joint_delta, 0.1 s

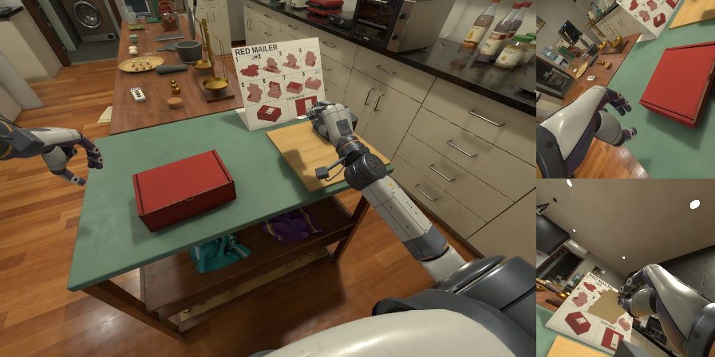R joints -4 41 8 119 -33 -13 73, 584 -372 966, 95 0 -31, 31 0 95, 0, tips 15 40 124, 24 51 126, 6 52 125, -10 42 56, -22 42 51. L joints 76 51 -59 105 71 -73 19, 593 192 956, 7 -1 -100, -86 51 -7, 32, tips 15 -23 125, 24 -70 125, 6 -70 125, -10 -40 66, -22 -39 59. Torso joints 575. Base. Camera 124 -33 1287, 63 -28 -72, -40 -91 0

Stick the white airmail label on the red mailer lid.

R526439434542467459454501t501512495i498494498m499494497r500500501l500500500 L515456491466519482456501t500500500m500500500r500500499l500500499 B500500500
